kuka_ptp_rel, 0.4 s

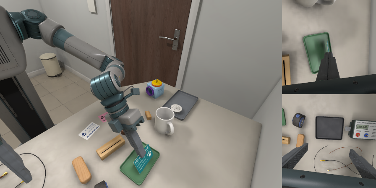R joints 96 14 -82 64 -89 101 -130, 733 -81 222, 0 0 -100, 0 -100 0, 128. L joints 60 30 -50 87 38 -90 137, 803 250 69, 50 7 -86, 85 12 51, 0. Torso joints 654. Camera 983 57 522, -55 58 -60, 72 70 1

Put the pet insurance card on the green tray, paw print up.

L: PTP_REL {A1 -0.61, A2 -0.08, A3 -0.14, A4 -0.12, A5 -0.43, A6 0.60, A7 0.13}
L: GRIP(0.3)
